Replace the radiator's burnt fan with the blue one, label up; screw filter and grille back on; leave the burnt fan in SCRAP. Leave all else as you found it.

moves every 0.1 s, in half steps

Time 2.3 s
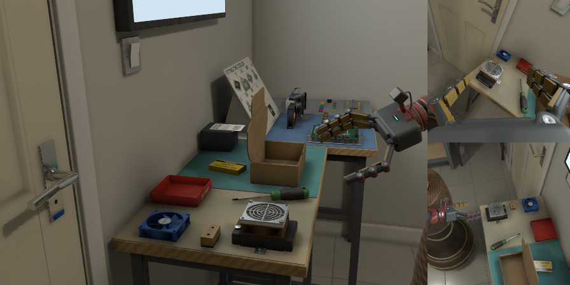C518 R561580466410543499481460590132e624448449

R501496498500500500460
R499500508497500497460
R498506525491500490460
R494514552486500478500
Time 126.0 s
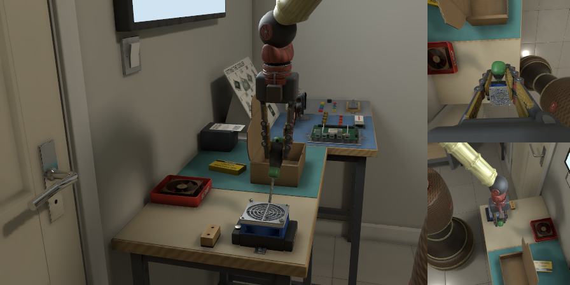C518 R537583496502600508596500471032e590449430

R484468447492500503500
R485472445492500503500
R486476443490500502500
R486482448490500502500
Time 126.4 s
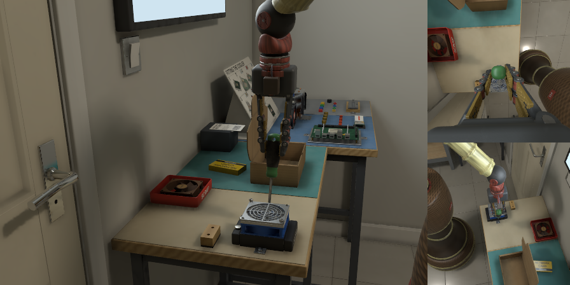C518 R534578485501600504596500471032e592445424

R486486452490500502500
R489490460
R493490471493500501500
R498482479
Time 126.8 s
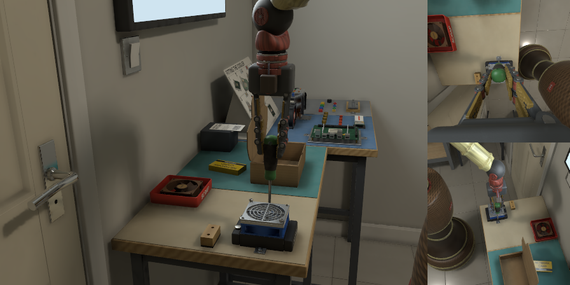C518 R531577478500600500596500471031e592443421

R500468489496496500500
R501450498497486501500
R502438501499474502500
R504434502500464500500
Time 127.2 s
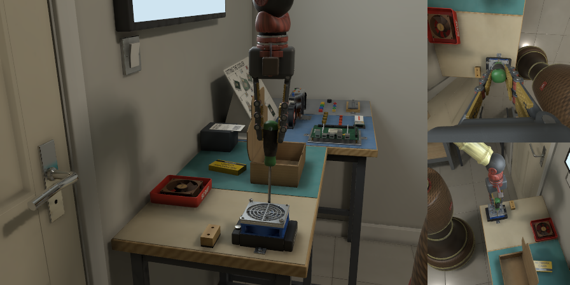C518 R531566477500600499599500484031e596440418

R503436499500460500500
R503446488500458500500
R504462476500458500500
R508480458500458500500
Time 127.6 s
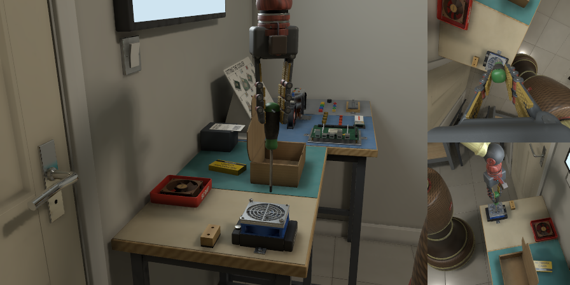C518 R532557474500600499599500515031e600437413

R509492445500458500500
R509498436500458500500
R510498434500458500500
R509498436499458502500
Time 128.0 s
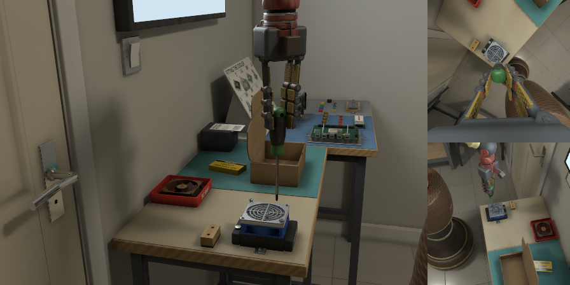C518 R533557460500600500589500545031e605435406

R509498441497460501500
R509498456498470499500
R506498472500480500500
R503498488
